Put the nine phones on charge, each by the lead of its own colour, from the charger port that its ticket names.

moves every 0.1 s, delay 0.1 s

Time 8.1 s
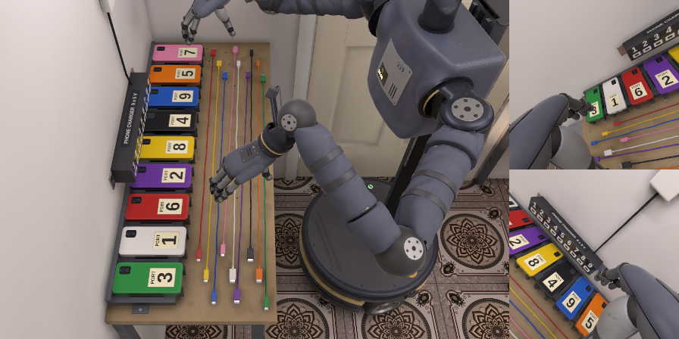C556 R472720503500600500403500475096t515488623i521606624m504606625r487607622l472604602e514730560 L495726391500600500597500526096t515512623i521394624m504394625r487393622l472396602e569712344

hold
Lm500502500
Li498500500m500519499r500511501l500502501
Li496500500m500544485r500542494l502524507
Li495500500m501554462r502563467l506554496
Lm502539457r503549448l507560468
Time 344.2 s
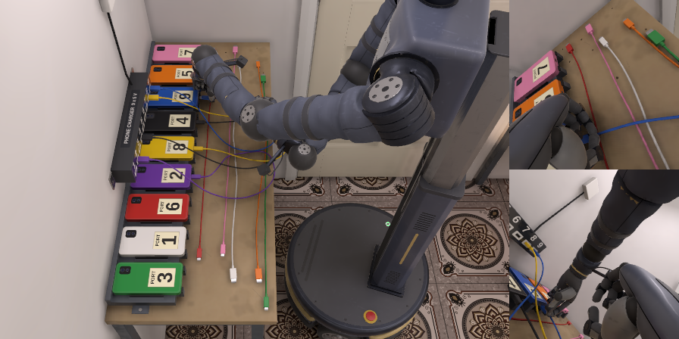C556 R496759473454550573459415533000t518536606i518559608m506543574r490540566l479539559e573747497 L468783505500596473516473405000t518459607i519447608m506455563r490457556l478458551e505714426

L500499500e497496502
Le496497499
hold
hold
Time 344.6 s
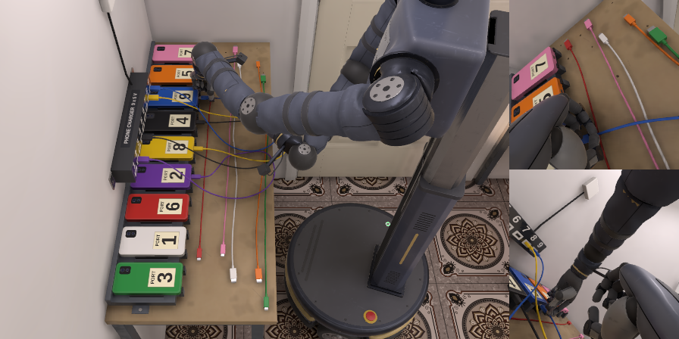C556 R496759473454550573459415533000t518536606i518559608m506543574r490540566l479539559e573747497 L468783505501595470517470406000t518459607i519447608m506455563r490457556l478458551e505712428

hold
L499500500
L498500500
L497499500e497495503
L495499500e496492502
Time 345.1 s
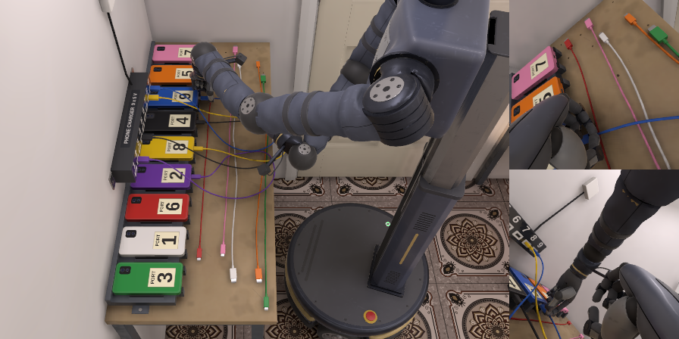C556 R496759473454550573459415533000t518536606i518559608m506543574r490540566l479539559e573747497 L467783505501595470517470406000t518459607i519447608m506455563r490457556l478458551e505712428

L495500500t504476481i506522482e497494503
L496500500t504476480e499496503
L496500499t504475479i506523481e499497502
Le498498501
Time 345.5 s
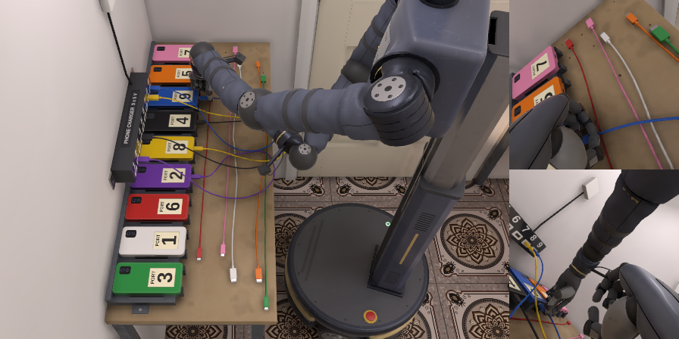C556 R496759473454550573459415533000t518536606i518559608m506543574r490540566l479539559e573747497 L467783505501595470517470406000t518459607i519447608m506455563r490457556l478458551e504709429

hold
hold
L496500499496500500500
L495500499493500500500
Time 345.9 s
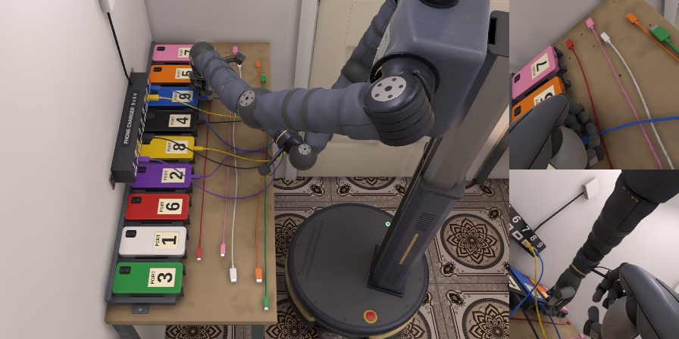C556 R496759473454550573459415533000t518536606i518559608m506543574r490540566l479539559e573747497 L467783505501595470517470406000t518459607i519447608m506455563r490457556l478458551e503709429

L494500499493500500500
L492500499494500501500
L491500498
L491500496t504474479
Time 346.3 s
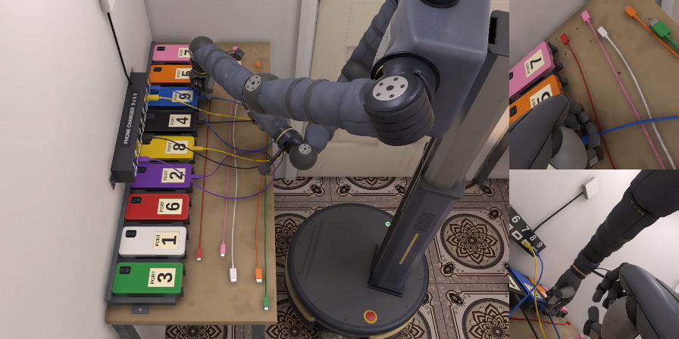C556 R496759473454550573459415533000t518536606i518559608m506543574r490540566l479539559e573747497 L466783505501592461516461409000t518459607i519447608m506455563r490457556l478458551e507705438

L491500497499499500500
L491500497
Li506523480
hold
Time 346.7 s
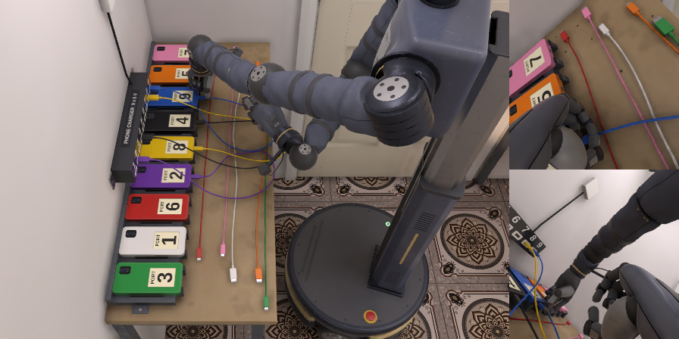C556 R497759473454550573459415533000t518536606i518559608m506543574r490540566l479539559e573747497 L465783505501592460516460410000t518459607i519447608m506455563r490457556l478458551e509703443

hold
hold
hold
hold
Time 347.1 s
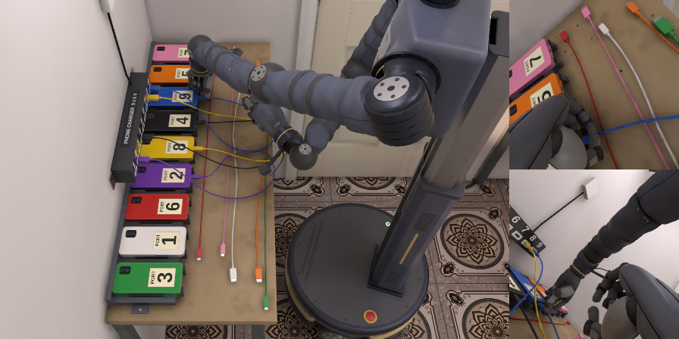C556 R497759473454550573459415533000t518536606i518559608m506543574r490540566l479539559e573747497 L465783505501592460516460410000t518459607i519447608m506455563r490457556l478458551e509703442

hold
hold
R500500500499499498500 L494499496t503476481i505521483l500500501
R503499500497497496500 L497499496t502487490i503512491m500499503r500502504l501502504
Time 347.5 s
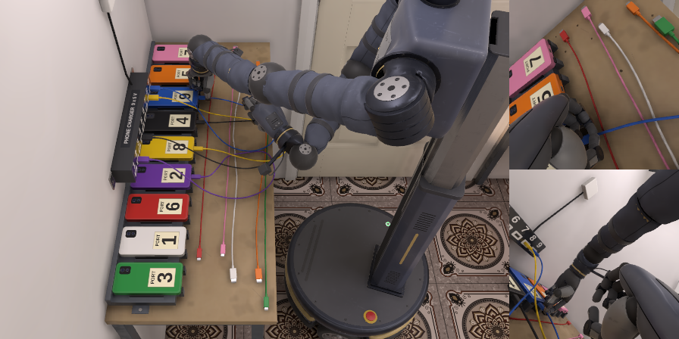C556 R497758473454551573459415533000t518536606i518559608m506543574r490540566l479539559e573747497 L465783505501592460517460410000t518459607i519447608m506455563r490457556l478458551e509703442

R508497501494495493500e516505510 L499500497t500500497i500499498m500503507r500503508l501502506
R512495501493493490500e525507510 L501500497500500500500t499505500i499495500m500501506r500502505l501502506
R515493501492492489500e530507508 L503498497t499505500i499494500r500500503l500501504e493500490
R515493501492491489500e531506507 L504496498i499495501m500500502r500500502
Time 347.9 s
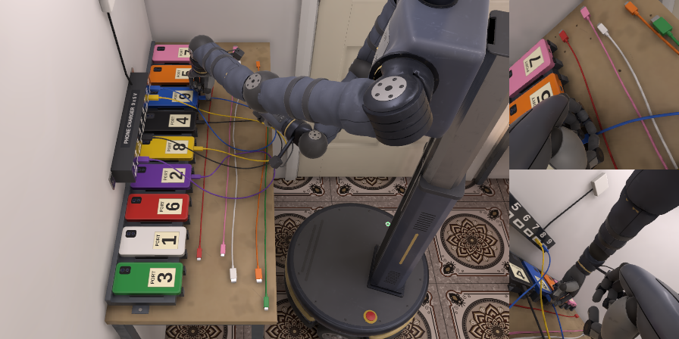C556 R501757473455563564446424536000t518536606i518559608m506543574r490540566l479539559e580749500 L466783505501592460517460410000t518462606i519444607m507456569r490460563l479460557e507705438

R515493502491491489500e525504509 L507490500m500500502l500500502
R515493503491492489500 L510483500i500500501m500500502r500500502e486496483
R515494505492492489500 L512474498501499500500i500501500m500500502r500500502e480490477
R514495509492491488500 L515469493501498500500m500500502
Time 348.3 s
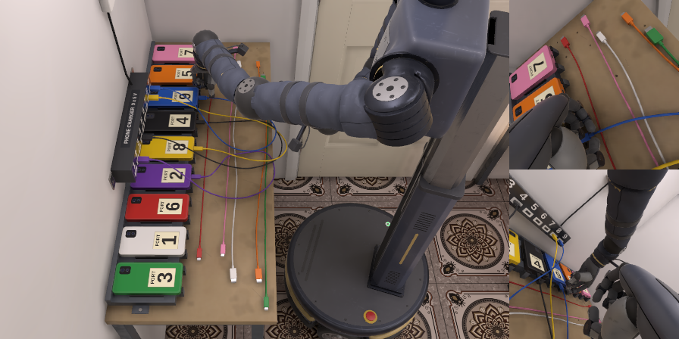C556 R508755474460578548429440537000t518536606i518559608m506543574r490540566l479539559e590751504 L469777504500592460517461410001t517465606i518440608m507456571r490460565l479461559e502704432

R513495517491491488500 L514470480503496500500m500500502
R511496526491492489500 L512476468505493501500t500499500i500501500
R510498533491492489500 L509482457507490501500
R509499533492492489500e513491539 L508488454507489501500
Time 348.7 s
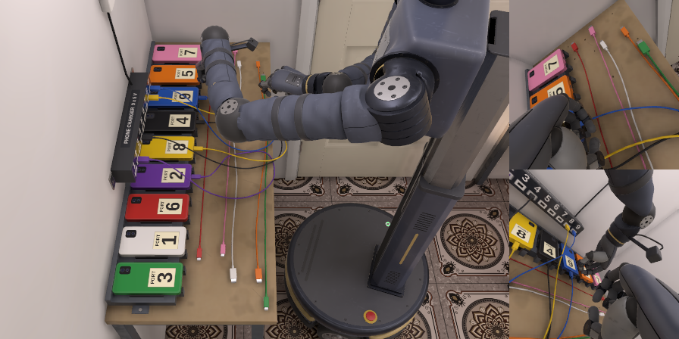C556 R513754482469590532415459534000t518536606i518559608m506543574r490540566l479539559e597750514 L475765494502594466525467409000t517464606i518441608m507457574r490460566l479461560e493701414

R506499521495495493500 L505493470504493501500e498506460
R502499507 L502498490
R500500501500500500500
hold
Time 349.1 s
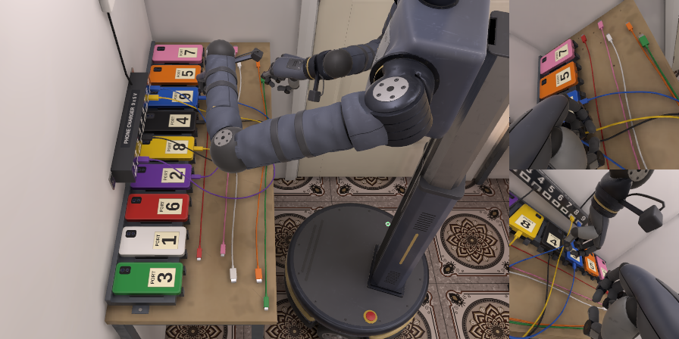C556 R516753489475594524410468531000t518536606i518559608m506543574r490540566l479539559e601747525 L476763484503596471533472410000t517464606i518442608m507457574r490460566l479461560e490703396

R500500500
hold
hold
L499500500
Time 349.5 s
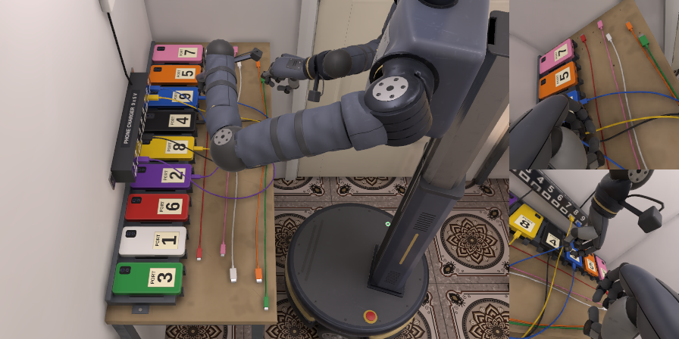C556 R516753489475594525410468531000t518536606i518559608m506543574r490540566l479539559e601747525 L476763484503596471533472410000t517464606i518442608m507457574r490460566l479461560e490703397

hold
hold
hold
R504500516496496495500 L504495478504495501500
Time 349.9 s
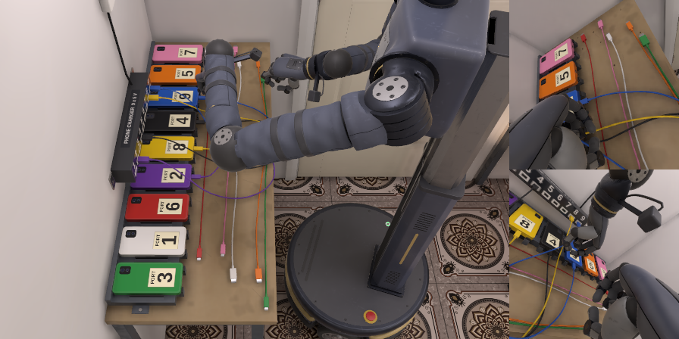C556 R516753489475594525410468531000t518536606i518559608m506543574r490540566l479539559e601747525 L476763484503596471533471410000t517464606i518442608m507457574r490460566l479461560e490703397

R508500532492492490500 L507490455508490502500
R511498538491491489500 L507489446509488503500
R511498537492491489500e513473548 L507489447509488503500
R510499535492492489500e512469546 L507490447508488502500
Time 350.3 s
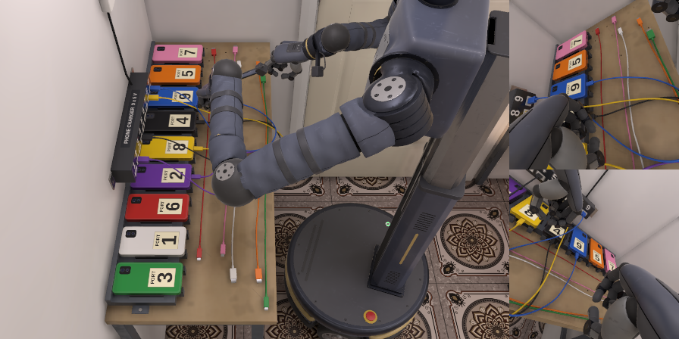C556 R520753502486598512404484523000t518536606i518559608m506543574r490540566l479539559e606741538 L479759466503598482547483413000t517464606i518442608m507457574r490460566l479461560e492704377

R508499533492493489500 L507490448508488502500
R506499525493494492500 L507490451508488502500
R505499515496496495500 L507491454507489502500
R503500507498498497500 L505493465505492502500
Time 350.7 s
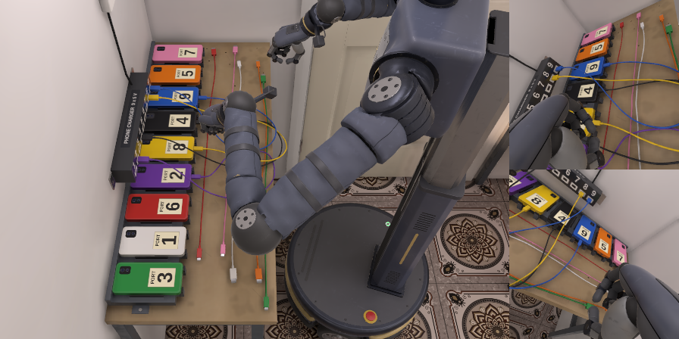C556 R523753514499600501401499514000t518536606i518559608m506543574r490540566l479539559e611728555 L481755445501600496562496422000t517464606i518442608m507457574r490460566l479461560e503702350

L503496478503495501500
L501499490
hold
R500500500 L500500500500500500500
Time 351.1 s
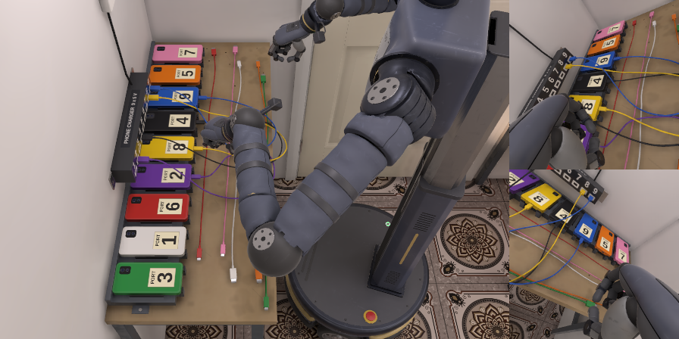C556 R524753515501600500401501513000t518536606i518559608m506543574r490540566l479539559e612726558 L483753436500600500567500426000t517464606i518442608m507457574r490460566l479461560e510698338

hold
hold
hold
B500500504
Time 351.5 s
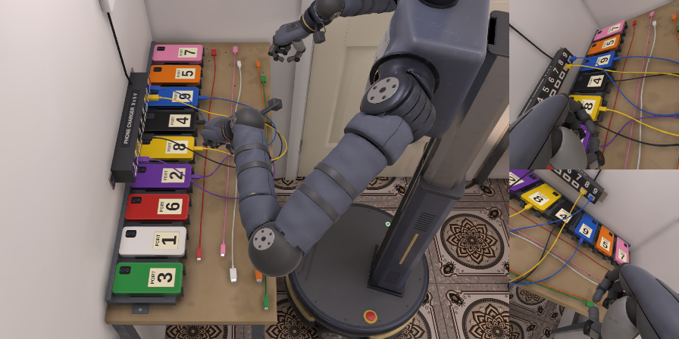C556 R524753515501600500401501513000t518536606i518559608m506543574r490540566l479539559e612726558 L483753436500600500567500426000t517464606i518442608m507457574r490460566l479461560e510698338

B500500517
B500500535
R499499498 L500500498 B500500551
B500500560
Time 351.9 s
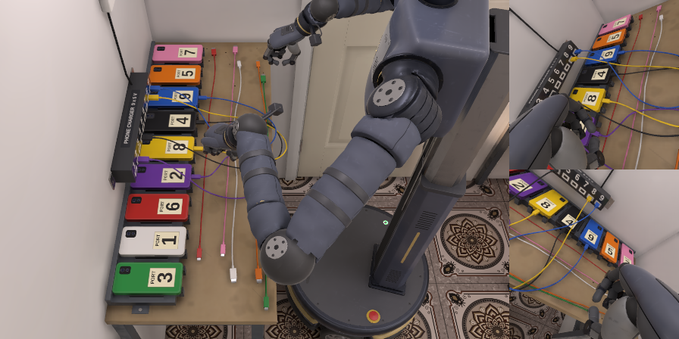C556 R519753510501600500400501506000t518536606i518559608m506543574r490540566l479539559e606726558 L483753428500600500572500431000t517464606i518442608m507457574r490460566l479461560e516698334

B500500563
B500500560
B500500552
B500500538
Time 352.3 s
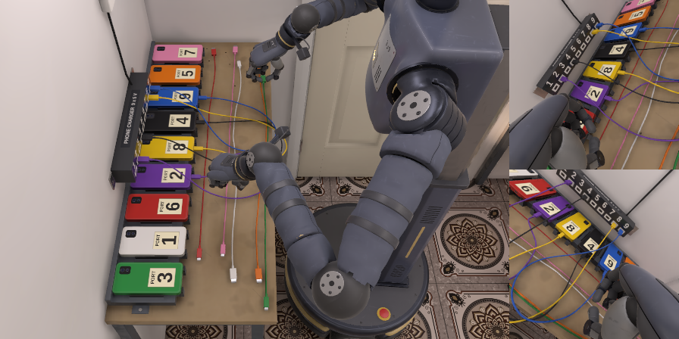C556 R507753493501600500401501487000t518536606i518559608m506543574r490540566l479539559e583726557 L488753406500600500584500446000t517464606i518442608m507457574r490460566l479461560e537698320

B500500521
R500500501
R500501502 L499500502
hold
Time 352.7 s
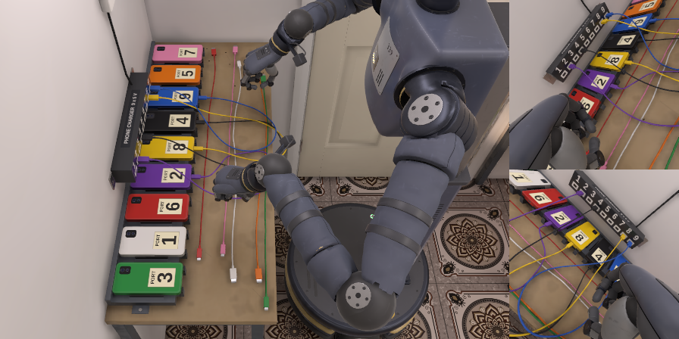C556 R504753488501600500402501482000t518536606i518559608m506543574r490540566l479539559e574726555 L490753400500600500587500450000t517464606i518442608m507457574r490460566l479461560e547698315

hold
hold
hold
Re504506494
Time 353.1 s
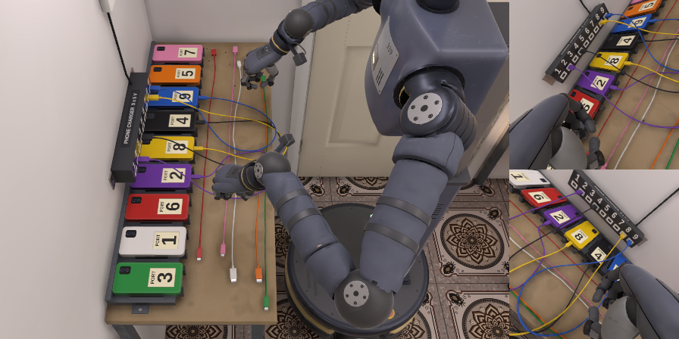C556 R504753489501600500402501482000t518536606i518559608m506543574r490540566l479539559e575726556 L490753401500600500587500450000t517464606i518442608m507457574r490460566l479461560e546698316

Re511517484
Re516523475
Re517525470
Re516524467
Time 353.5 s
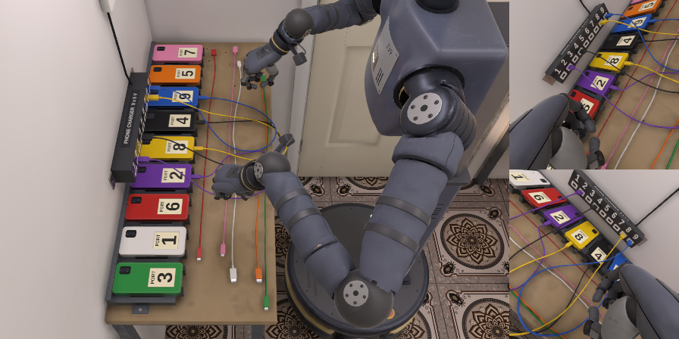C556 R504753489501600500402501482000t518536606i518559608m506543574r490540566l479539559e579732549 L490753401500600500587500450000t517464606i518442608m507457574r490460566l479461560e546698316

Re515522465
Re514520463
Re512519461
Re510515465
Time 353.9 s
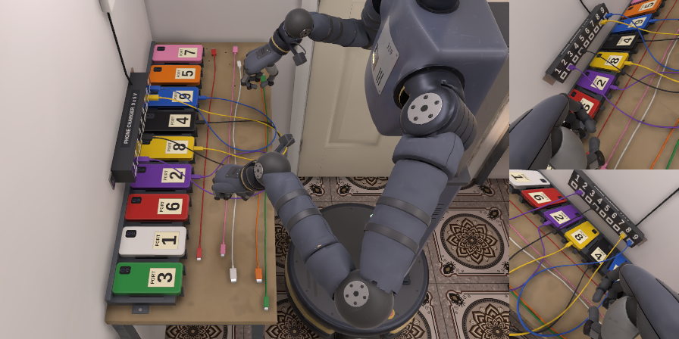C556 R504753489501600500402501482000t518536606i518559608m506543574r490540566l479539559e586742534 L490753401500600500587500450000t517464606i518442608m507457574r490460566l479461560e546698316

hold
hold
hold
R497500504501498501500t500499500 L498500500499502501500t500501500i500499500
